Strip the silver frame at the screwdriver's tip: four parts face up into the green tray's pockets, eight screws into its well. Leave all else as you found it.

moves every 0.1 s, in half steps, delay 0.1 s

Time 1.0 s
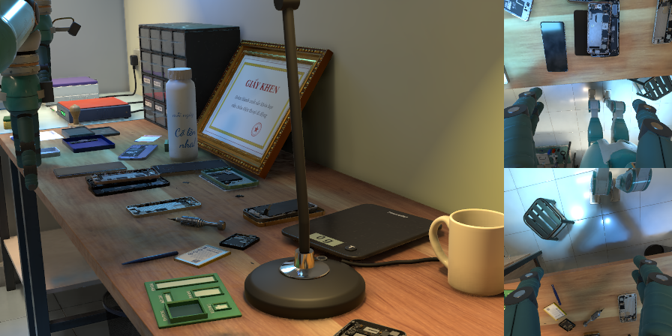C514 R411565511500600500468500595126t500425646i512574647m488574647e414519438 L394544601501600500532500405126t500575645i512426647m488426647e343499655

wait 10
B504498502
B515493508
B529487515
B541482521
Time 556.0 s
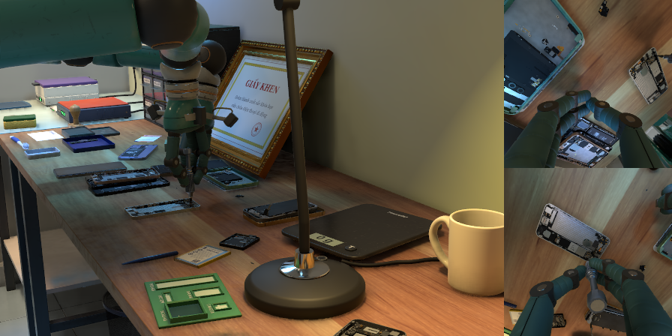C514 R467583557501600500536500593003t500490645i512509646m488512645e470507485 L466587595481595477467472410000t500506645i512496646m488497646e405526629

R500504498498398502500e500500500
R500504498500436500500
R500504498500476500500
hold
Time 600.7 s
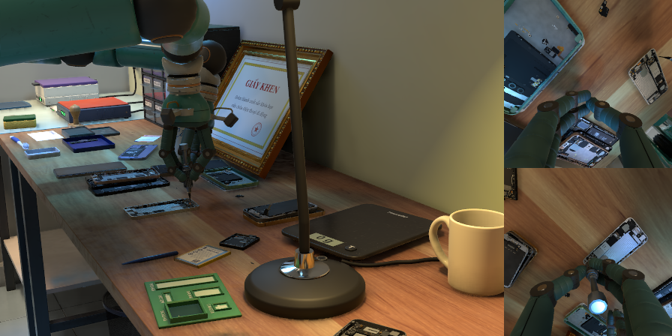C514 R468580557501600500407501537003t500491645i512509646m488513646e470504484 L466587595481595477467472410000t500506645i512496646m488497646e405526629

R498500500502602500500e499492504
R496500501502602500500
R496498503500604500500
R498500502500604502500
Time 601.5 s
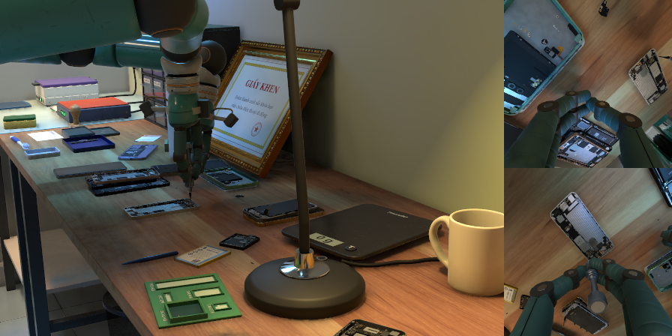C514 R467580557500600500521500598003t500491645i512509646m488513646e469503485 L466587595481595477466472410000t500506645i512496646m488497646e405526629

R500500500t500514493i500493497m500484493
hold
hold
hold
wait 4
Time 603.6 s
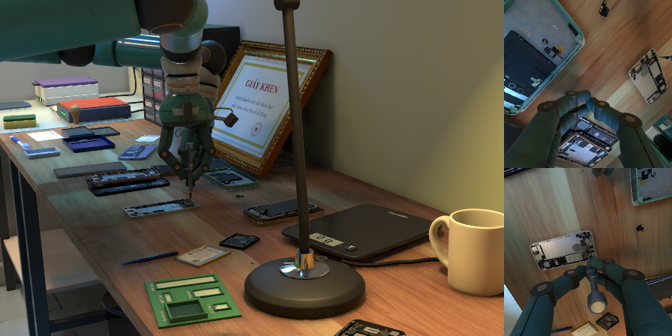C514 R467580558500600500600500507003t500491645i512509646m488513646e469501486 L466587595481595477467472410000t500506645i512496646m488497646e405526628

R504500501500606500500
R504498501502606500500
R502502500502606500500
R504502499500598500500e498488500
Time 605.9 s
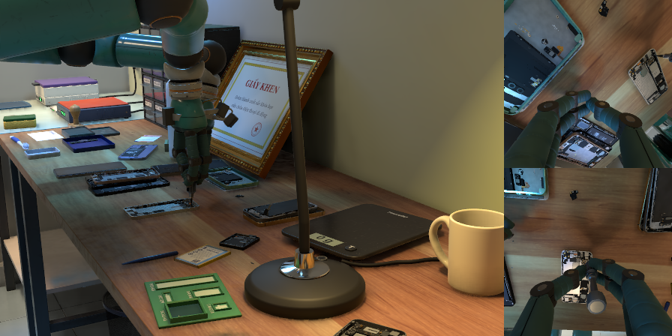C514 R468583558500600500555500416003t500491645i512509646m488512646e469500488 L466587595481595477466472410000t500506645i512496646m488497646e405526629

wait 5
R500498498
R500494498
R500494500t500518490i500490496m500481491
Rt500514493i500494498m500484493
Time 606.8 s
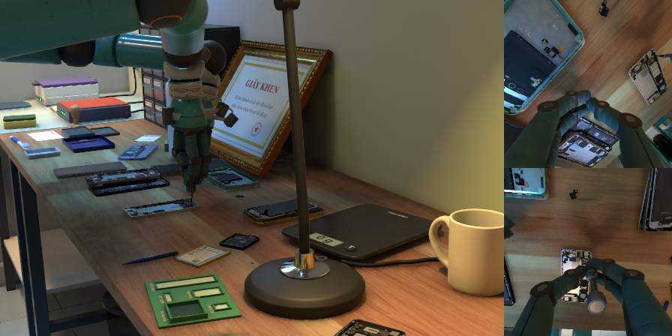C514 R468582558500600500555500416003t500490645i512509646m488512646e469499488 L466587595481595477467472410000t500506645i512496646m488497646e405526629

hold
R498500500
Ri500493497
R500502500
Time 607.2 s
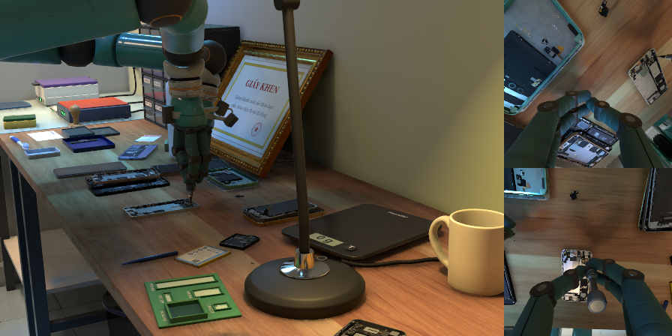C514 R468582558500600500555500416004t500490645i512510646m488513646e468499488 L466587595481595477466472410000t500506645i512496646m488497646e405526629

R500504500
R500506500
hold
R500502500
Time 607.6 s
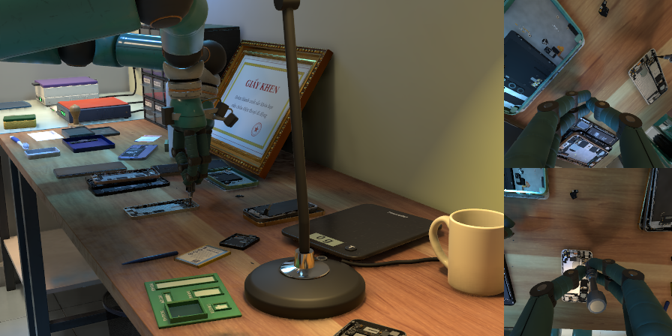C514 R468583558500600500555500416004t500490645i512510646m488513646e469500488 L466587595481595477467472410000t500506645i512496646m488497646e405526629

hold
hold
Rt500517492i500492497m500482492
Rt500519490i500490496m500481491
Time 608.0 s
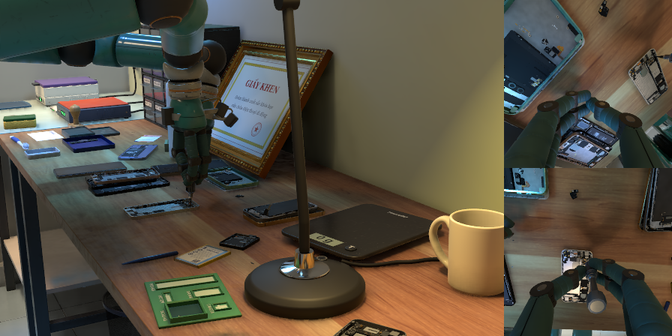C514 R468583558500600500555500416004t500490645i512510646m488513646e469500488 L466587595481595477467472410000t500506645i512496646m488497646e405526629

Rt500521489i500488495m500479490
hold
hold
hold
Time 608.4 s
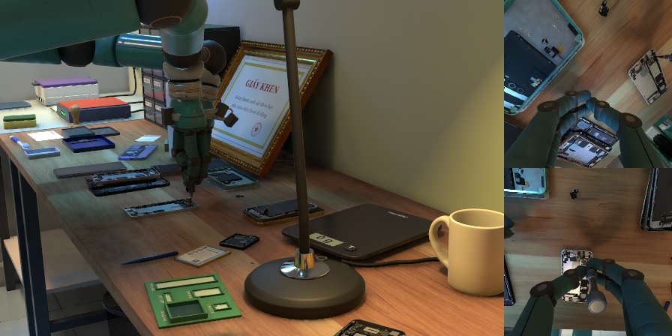C514 R468583558500600500555500416003t500490645i512509646m488512646e469500488 L466587595481595477467472410000t500506645i512496646m488497646e405526629

hold
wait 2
R500500500
R500498500
Rt500519490i500490496m500481491
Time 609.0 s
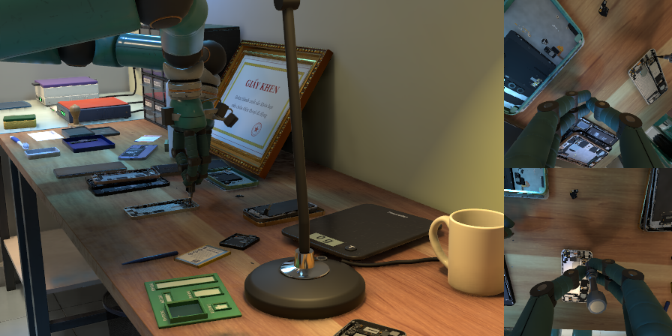C514 R468583558500600500555500416003t500490645i512509646m488512646e469500488 L466587595481595477466472410000t500506645i512496646m488497646e405526629

Rt500514493i500494497m500484493
R500500500
R500502498
R500504498
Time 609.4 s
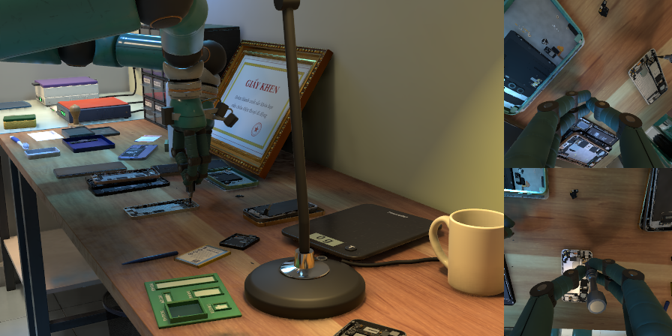C514 R468583558500600500555500416004t500490645i512510646m488513646e469500488 L466587595481595477466472410000t500506645i512496646m488497646e405526629

R500504500
Rt500516492i500492497m500483492
Rt500518491i500491496m500481491
Rt500520489i500489495m500480490
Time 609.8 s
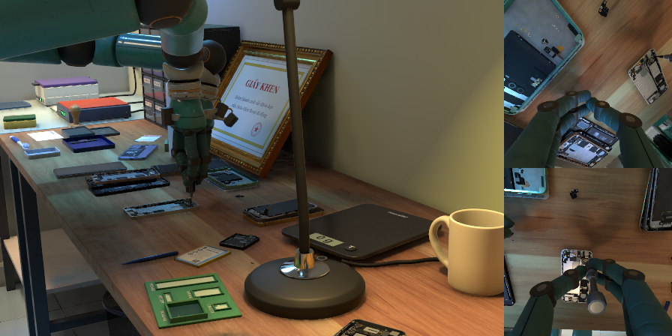C514 R468583558500600500555500416004t500490645i512510646m488512646e469500488 L466587595481595477466472410000t500506645i512496646m488497646e405526629

Rt500521489i500488495m500479490
hold
hold
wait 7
R500504500500496500500
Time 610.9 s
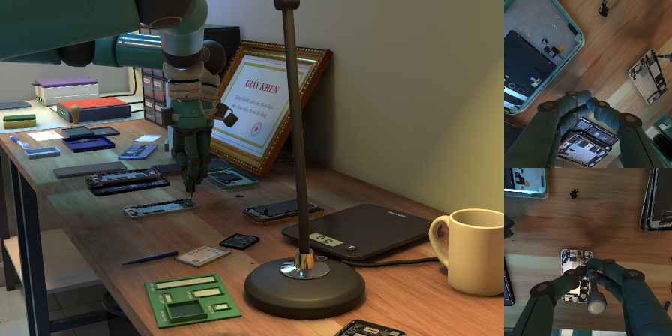C514 R468583558500600500555500416003t500491645i512509646m488512645e469500488 L466587595481595477466472410000t500506645i512496646m488497646e405526629

R500504500500470500500
R498504500500442500500
R498504500498418500500e500504502
R498504498498404500500
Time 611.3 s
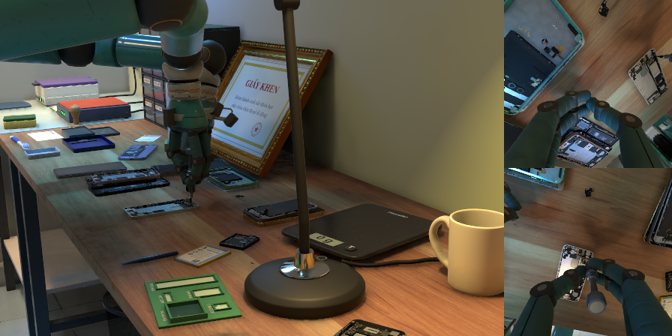C514 R467583558500600500581500442003t500491645i512509646m488512645e469501488 L466587595481595477467472410000t500506645i512496646m488497646e405526629

R498504498498396500500
R496504499500396500500e502508498
R498504498500396500500
R497504496498396500500
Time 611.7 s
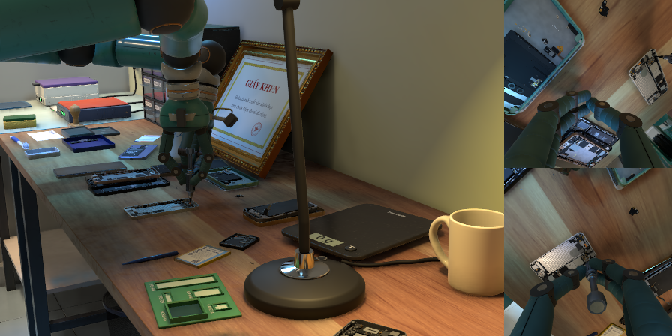C514 R467583558500600500600500504003t500491645i512509646m488512645e469502487 L466587595481595477467472410000t500506645i512496646m488497646e405526628

R497504496498396500500e501506496
R499504496500404500500
R500504498500438500500
hold
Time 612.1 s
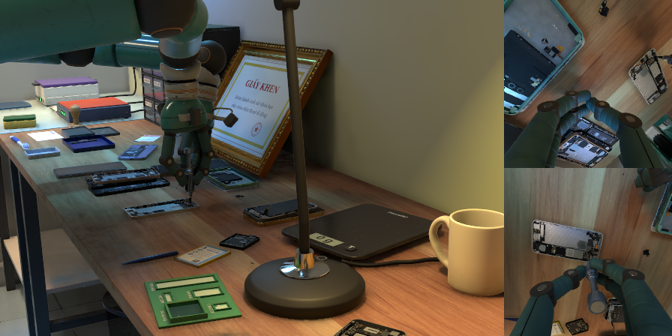C514 R467583558500600500573499568003t500491645i512509646m488512645e469503486 L466587595481595477466472410000t500506645i512496646m488497646e405526629

hold
hold
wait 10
R500504498498470500500
R499504496498438500500e500500500
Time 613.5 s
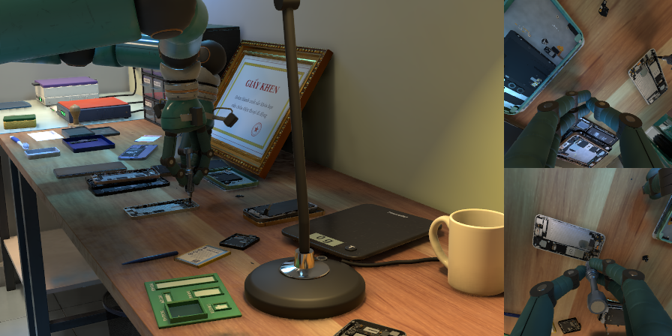C514 R467583558500600500570500571003t500491645i512509646m488512645e469503486 L466587595481595477466472410000t500506645i512496646m488497646e405526629

R501504496500416500500
R501504496500404500500
R501504496498396500500e501508496
R502504498498396500500
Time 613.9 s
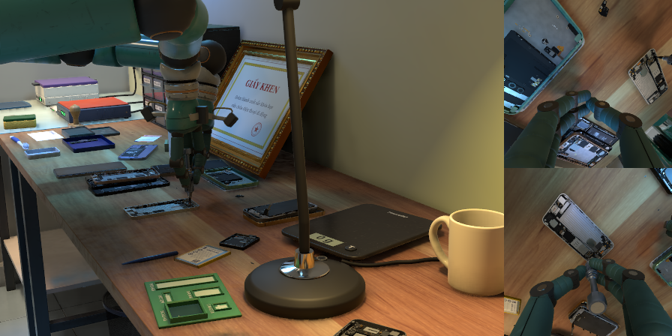C514 R467583557500600500512500599003t500491645i512509646m488512645e469504485 L466587595481595477467472410000t500506645i512496646m488497646e405526628

R502504498498396500500e500504502
R502504498498396500500
R502504498498396500500
R502504498500402500500e501506496
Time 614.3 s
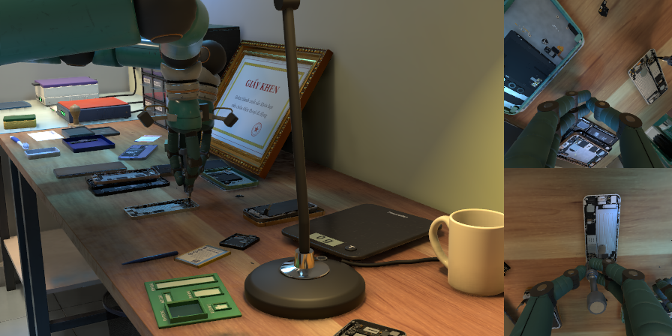C514 R467583557500600500440500580003t500491645i512509646m488512645e470505485 L466587595481595477466472410000t500506645i512496646m488497646e405526628

R502504498500438500500
R500504498498476500500
hold
hold
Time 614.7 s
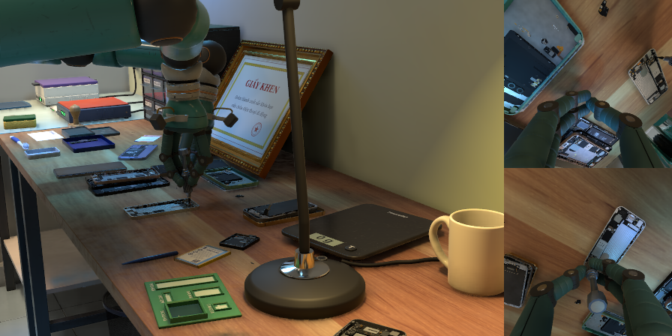C514 R467583556500600500414500552003t500491645i512509646m488512645e470505484 L466587595481595477466472410000t500506645i512496646m488497646e405526629

hold
hold
hold
hold
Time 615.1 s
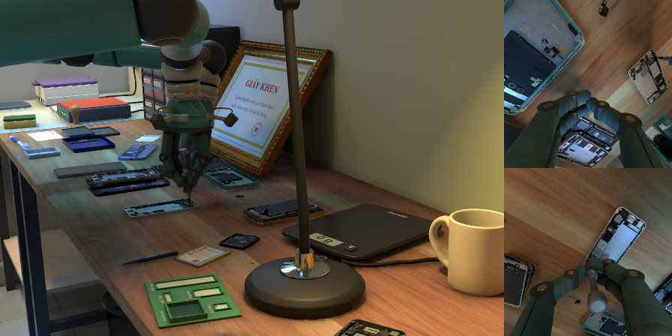C514 R467583556500600500414500551003t500491645i512509646m488512645e470505484 L466587595481595477466472410000t500506645i512496646m488497646e405526629

hold
hold
hold
hold
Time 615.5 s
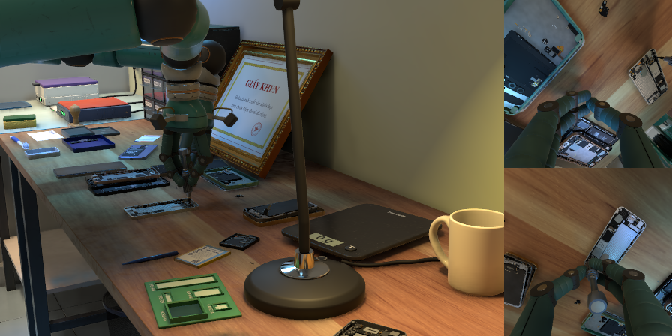C514 R467583556500600500414500551003t500491645i512509646m488512645e470505484 L466587595481595477467472410000t500506645i512496646m488497646e405526629

hold
hold
R502504500500472500500
R502504500500440500500
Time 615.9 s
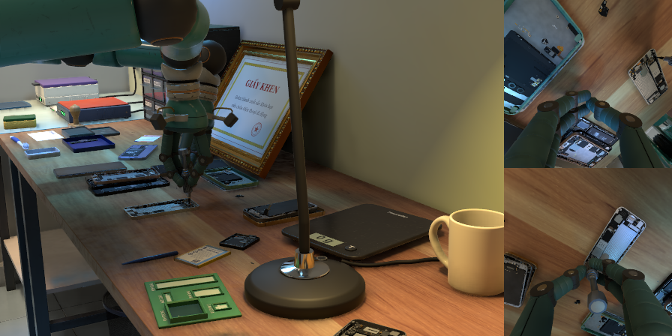C514 R467583557500600500413500550003t500491645i512509646m488512645e470506484 L466587595481595477466472410000t500506645i512496646m488497646e405526629

R502504500498416500500e500502500
R502504502498404500500
R502504502498398500500
R502502502500396500500e500504502
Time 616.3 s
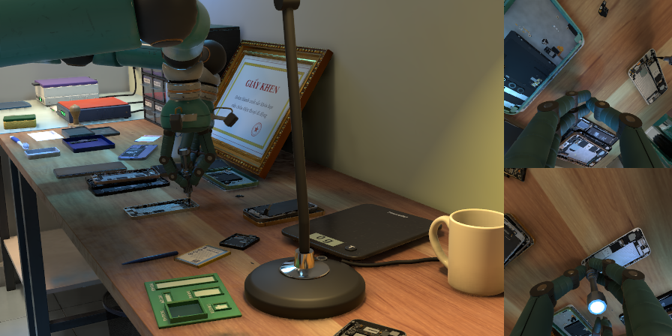C514 R468583557500600500400500498003t500490645i512509646m488512645e470506484 L466587595481595477466472410000t500506645i512496646m488497646e405526628

R503502504500396500500
R503502504500398500500
R500502502500398500500e500502502
R500502502500404500500
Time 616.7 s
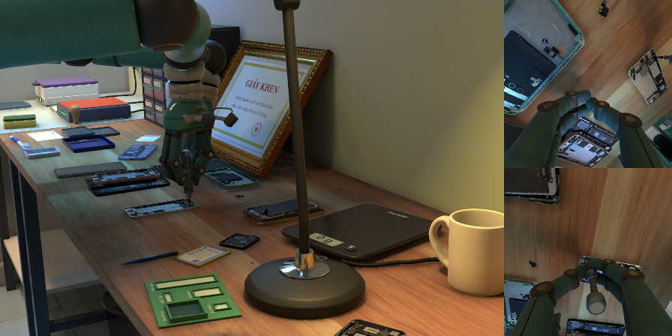C514 R468583557500600500436500424003t500491645i512509646m488512645e470507485 L466587595481595477466472410000t500506645i512496646m488497646e405526628

R500502502500438500500
R500502500500476500500
R500502500
hold
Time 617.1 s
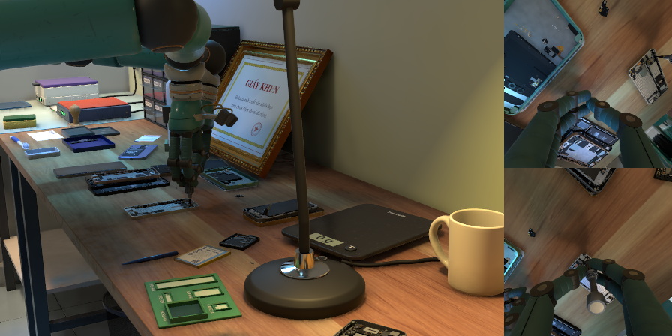C514 R468583557500600500468500405003t500491645i512509646m488512645e470508485 L466587595481595477466472410000t500506645i512496646m488497646e405526629

hold
hold
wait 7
R500496500
R500492500
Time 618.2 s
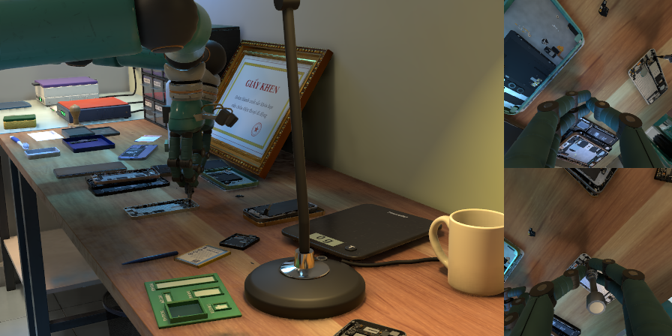C514 R468583557500600500468500405003t500490645i512509646m488512645e470508485 L466587595481595477467472410000t500506645i512496646m488497646e405526629

Rt500519490i500491497m500480491
Rt500515493i500495498m500484493
hold
Ri500494498
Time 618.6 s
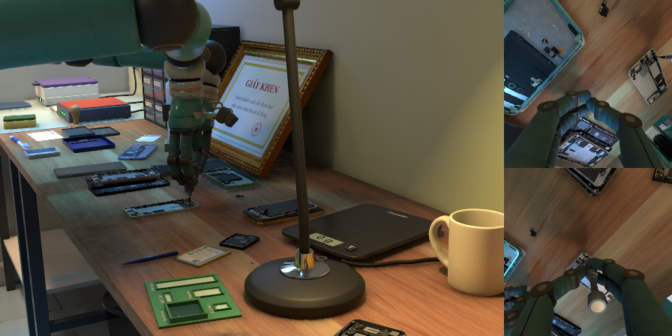C514 R468582557500600500468500405004t500490645i512510646m488513646e470507484 L466587595481595477466472410000t500506645i512496646m488497646e405526629

Rt500515493
R500502502
R500504500
R500506500
R500504500
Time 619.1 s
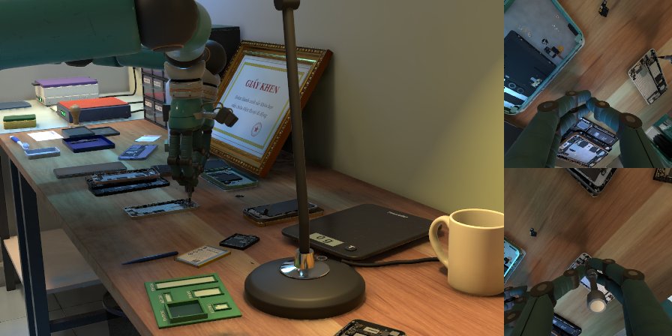C514 R468583558500600500468500405004t500490645i512510646m488513646e470508485 L466587595481595477466472410000t500506645i512496646m488497646e405526629

R500504500
Rt500517492i500492497m500482492
Rt500519490i500490496m500480491
Rt500521489i500488495m500479490
